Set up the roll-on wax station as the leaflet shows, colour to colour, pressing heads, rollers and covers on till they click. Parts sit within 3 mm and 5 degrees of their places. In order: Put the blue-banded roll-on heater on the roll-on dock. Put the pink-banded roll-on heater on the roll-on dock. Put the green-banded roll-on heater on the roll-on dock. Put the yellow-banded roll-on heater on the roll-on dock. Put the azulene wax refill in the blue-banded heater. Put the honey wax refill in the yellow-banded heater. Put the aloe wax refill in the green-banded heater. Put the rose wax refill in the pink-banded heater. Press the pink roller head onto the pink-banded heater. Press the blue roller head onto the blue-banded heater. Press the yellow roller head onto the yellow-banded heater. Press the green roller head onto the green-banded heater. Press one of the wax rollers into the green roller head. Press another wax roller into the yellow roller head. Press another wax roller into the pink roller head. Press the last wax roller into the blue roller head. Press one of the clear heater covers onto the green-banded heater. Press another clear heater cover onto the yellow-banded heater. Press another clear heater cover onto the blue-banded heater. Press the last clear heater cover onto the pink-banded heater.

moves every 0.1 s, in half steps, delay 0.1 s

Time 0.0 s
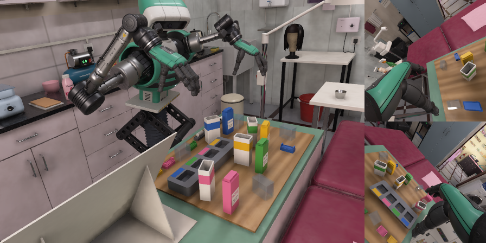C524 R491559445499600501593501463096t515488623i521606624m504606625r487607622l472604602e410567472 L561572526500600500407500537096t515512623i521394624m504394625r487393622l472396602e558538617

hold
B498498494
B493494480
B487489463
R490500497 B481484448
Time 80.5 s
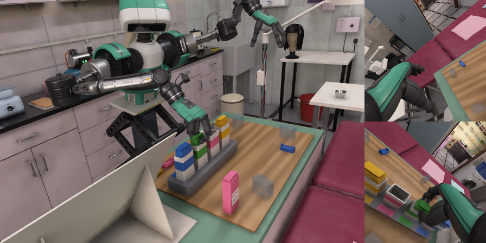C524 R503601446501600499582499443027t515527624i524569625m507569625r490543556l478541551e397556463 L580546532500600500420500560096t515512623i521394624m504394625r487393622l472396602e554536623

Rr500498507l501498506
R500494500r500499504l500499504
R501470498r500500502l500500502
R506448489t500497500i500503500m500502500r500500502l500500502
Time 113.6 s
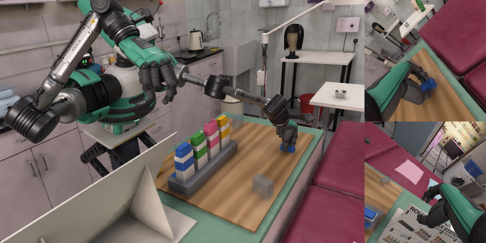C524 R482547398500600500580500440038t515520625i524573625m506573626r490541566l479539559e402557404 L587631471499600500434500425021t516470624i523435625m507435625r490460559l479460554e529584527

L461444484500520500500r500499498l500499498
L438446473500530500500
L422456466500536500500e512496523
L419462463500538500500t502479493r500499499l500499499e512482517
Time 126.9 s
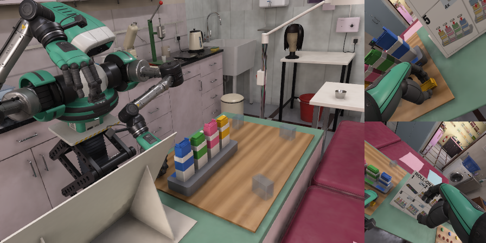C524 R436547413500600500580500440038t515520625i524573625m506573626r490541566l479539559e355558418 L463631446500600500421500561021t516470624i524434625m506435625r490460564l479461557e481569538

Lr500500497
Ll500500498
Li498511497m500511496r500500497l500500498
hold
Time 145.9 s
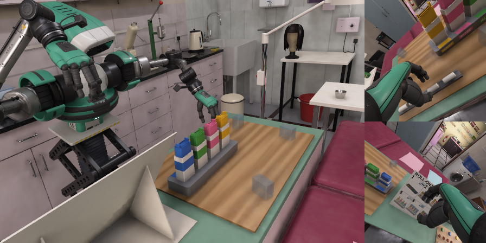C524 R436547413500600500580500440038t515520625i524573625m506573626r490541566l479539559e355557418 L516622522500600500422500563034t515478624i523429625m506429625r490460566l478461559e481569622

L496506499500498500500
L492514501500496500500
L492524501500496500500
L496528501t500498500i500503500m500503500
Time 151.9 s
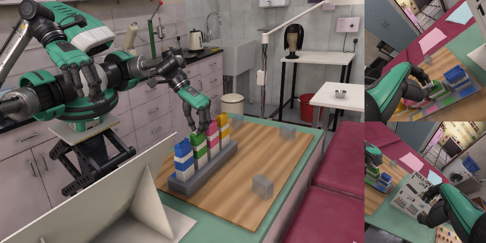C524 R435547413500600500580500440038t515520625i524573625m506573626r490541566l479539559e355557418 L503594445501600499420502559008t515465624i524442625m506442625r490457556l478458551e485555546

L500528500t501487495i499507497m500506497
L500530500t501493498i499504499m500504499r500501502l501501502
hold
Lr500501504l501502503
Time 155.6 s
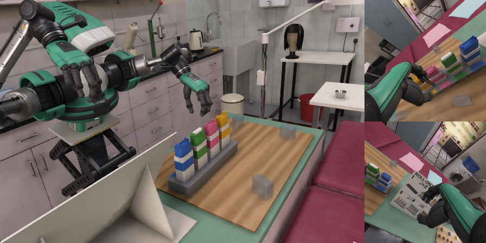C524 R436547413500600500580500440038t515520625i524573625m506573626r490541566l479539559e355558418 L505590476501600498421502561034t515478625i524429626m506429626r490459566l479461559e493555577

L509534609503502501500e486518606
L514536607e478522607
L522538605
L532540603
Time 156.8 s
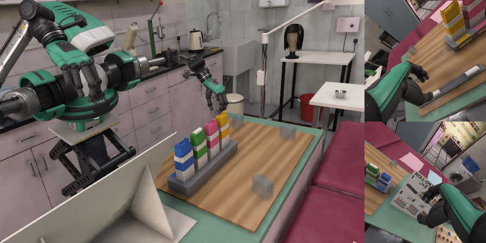C524 R436547413500600500580500440038t515520625i524573625m506573626r490541566l479539559e355557418 L530615538500600500422500562034t515478625i524429626m506429626r490459566l479461559e473569631

L537534551500502500500
L521530531
L509518514
L503506503
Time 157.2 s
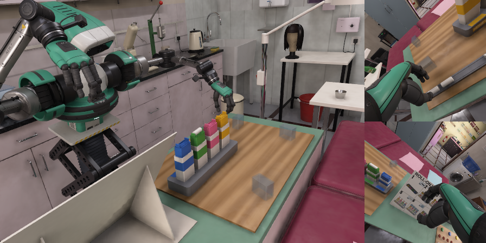C524 R436547413500600500580500440038t515520625i524573625m506573626r490541566l479539559e355557419 L537621547500600500422500563034t515478625i524429626m506429626r490459566l479461559e471569634

hold
hold
L490508501500496500500
L480516503502494499500
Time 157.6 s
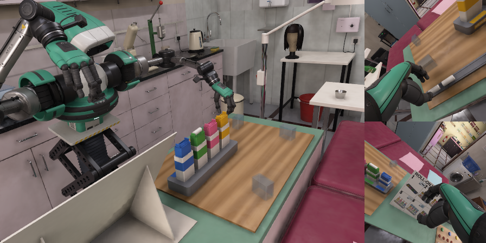C524 R436547413500600500580500440038t515520625i524573625m506573626r490541566l479539559e355557418 L537622548500600500422500563034t515478625i524429626m506429626r490459566l479461559e471569634

L484524503
L494528502t500495500i500504500m500504500
L500522500t500495499i500503499m500502499
L500510500t501489498i500506499m500505499r500500499l500500499
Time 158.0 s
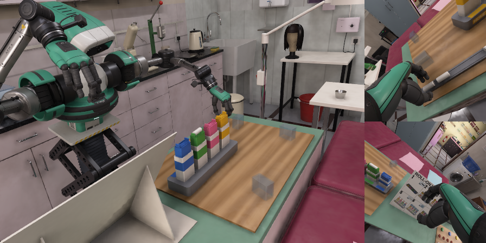C524 R436547413500600500580500440038t515520625i524573625m506573626r490541566l479539559e355557418 L535628548500600501421500561028t515475625i524431626m506431626r490459566l479461559e470570635

Lt500497500i500504500r500500501l500500501
Lt501494499i500503500r500501500l500500499
Lt500502501i500500501r500500501l500500501
Lt500497500i500505500m500504500
Lm500504501
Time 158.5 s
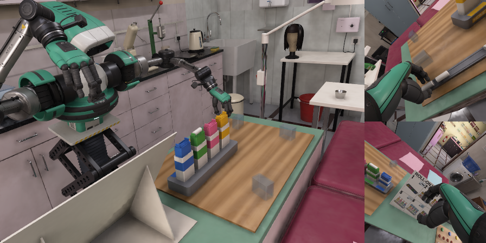C524 R436547413500600500580500440038t515520625i524573625m506573626r490541566l479539559e355557418 L535628548500600501421500561019t516469624i524435625m506434625r490460566l479461559e470570635

Lt500496500i500507499
Lt500496500i500506500m500504500
Li500501500m500505500
Lt500501500m500505500
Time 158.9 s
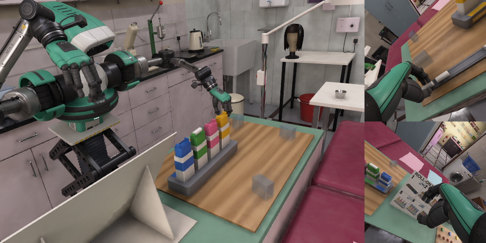C524 R436547413500600500580500440038t515520625i524573625m506573626r490541566l479539559e355557418 L535628548500600501421500561012t515466624i524440626m506439625r490460566l479461560e470570635

Lt500499499i499503499m500501499
Lt500491497i499507498m500503498r500500499l500500499
Lt501483494i498510497m500506496r500500497l501500497
Lt502479493i498511496m500509496
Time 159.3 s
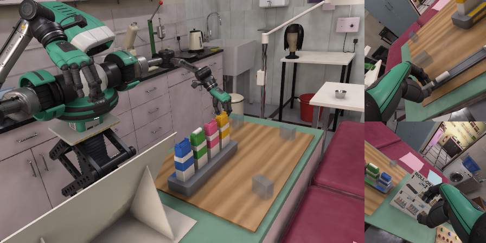C524 R436547413500600500580500440038t515520625i524573625m506573626r490541566l479539559e355557418 L535628548500600501421500561011t515466624i524441626m506441625r490460566l479461560e470570635

Lt502481493i498511496r500500497
Li498512496r500500497l501500497
hold
Lt502483494r500500497
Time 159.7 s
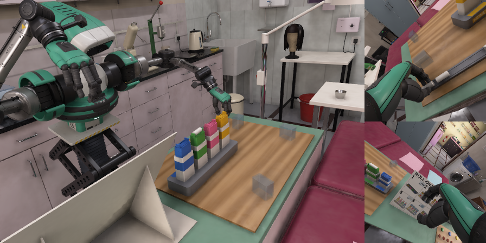C524 R436547413500600500580500440038t515520625i524573625m506573626r490541566l479539559e355557418 L535628548500600501421500561008t515464624i524441626m507441625r490460563l479461557e470570635

L499496498r500500497l500500498
L496474495
L489448487r500499497l500500498
L474434462
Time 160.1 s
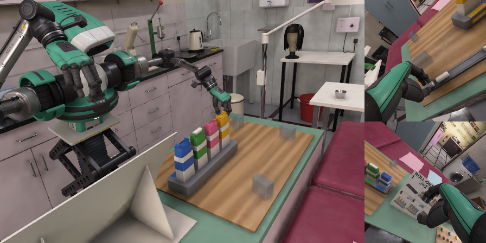C524 R436547413500600500580500440038t515520625i524573625m506573626r490541566l479539559e355557418 L534626548500600501421500561008t515464624i524442626m507441625r491460559l479461554e470570634

L457434437
L449438422500500500500t502482493i498511496r499499499l500499499
L449442416e544486457
L456444411500498500500
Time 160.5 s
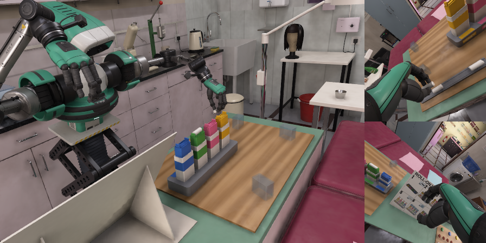C524 R436547413500600500580500440038t515520625i524573625m506573626r490541566l479539559e355557418 L527613537500600500421500561008t515464624i524442626m507441625r490459557l479461552e474569631

L468444408r500499499l500499499
L480450401
L494452398
L507456398e543470404
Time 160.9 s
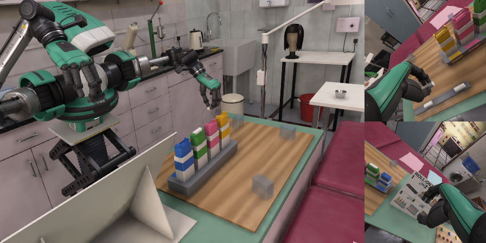C524 R436547413500600500580500440038t515520625i524573625m506573626r490541566l479539559e355558418 L520601518500600501420500560008t515464624i524442626m507441625r490458556l478459551e485565616

L517458397
L521458395
L521460397
L521464404
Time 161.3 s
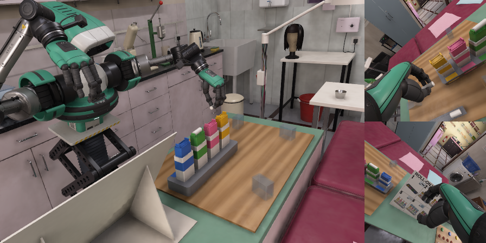C524 R436547413500600500580500440038t515520625i524573625m506573626r490541566l479539559e355557418 L523592493500600501420499560008t515464624i524442626m507441625r490458556l478459551e493558589

L521470414
L515486435e498486435
L511502460t503482494r500499500l500499500
L507508483
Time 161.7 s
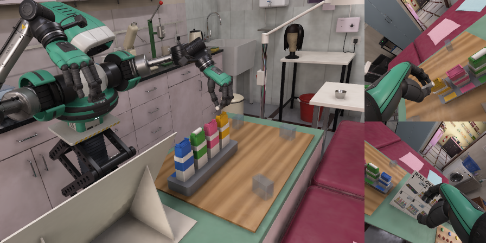C524 R436547413500600500580500440038t515520625i524573625m506573626r490541566l479539559e355558418 L526587477500600501420499560008t515464624i524442626m507441625r490458556l478459551e493555574

hold
hold
hold
L499504503498494501500
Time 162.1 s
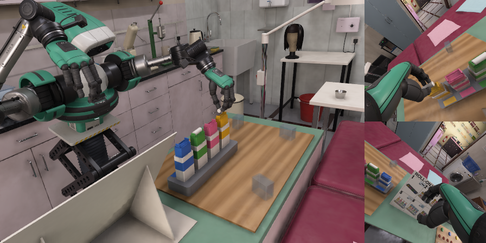C524 R436547413500600500580500440038t515520625i524573625m506573626r490541566l479539559e355558418 L526588476500600501420500560008t515464624i524442626m507441625r490457556l478458551e493555574

L499508503498490501500
L499510503498492501500
L500510500
L500510500
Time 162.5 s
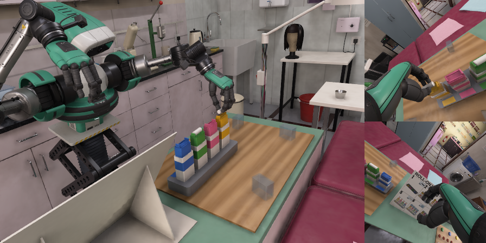C524 R436547413500600500580500440038t515520625i524573625m506573626r490541566l479539559e355558418 L526589476500600500417500556008t515464624i524442626m507441625r490457556l478458551e493556574

L500510500
L501512502
L500514500
L498516501
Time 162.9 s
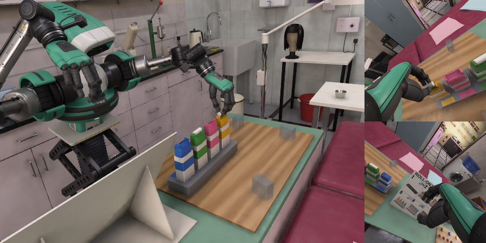C524 R436547413500600500580500440038t515520625i524573625m506573626r490541566l479539559e355558418 L526592476500600500417500556008t515464624i524442626m507441625r490457556l478458551e493557574

L498520501
L500520500
L500526500
L500528500
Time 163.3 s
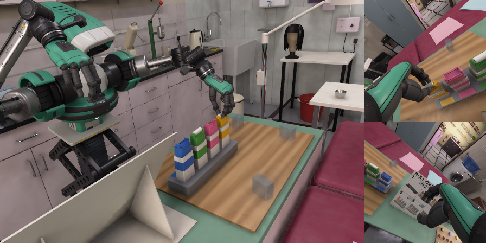C524 R435547413500600500580500440038t515520625i524573625m506573626r490541566l479539559e355558418 L526594476501600499417501556008t515464624i524442626m507441625r490457556l478458551e493558575

L503532501
hold
L503530501
L503522501
L501510502
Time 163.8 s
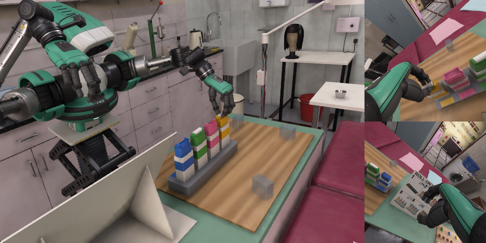C524 R435547413500600500580500440038t515520625i524573625m506573626r490541566l479539559e355558418 L526594476501600498417502556008t515464624i524442626m507441624r490457556l478458551e494558575

L501498502
L500488500
L500486500e497488499
hold
